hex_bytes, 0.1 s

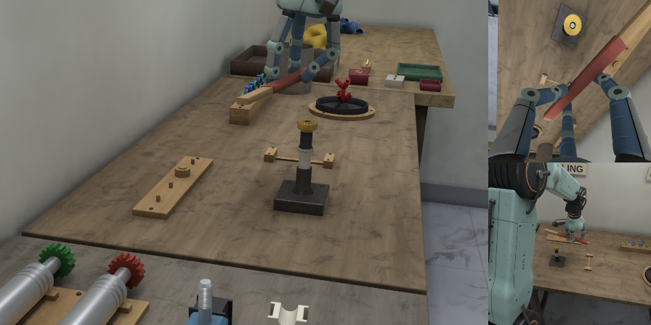R 88 197 949, -9 100 3, -94 -9 33, 48, tips 0 -12 144, 42 25 154, -33 13 157. Camera 1168, 1 34 94, 100 -4 0

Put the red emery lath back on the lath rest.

77C82780281582E57BC46800800800800800800800800800
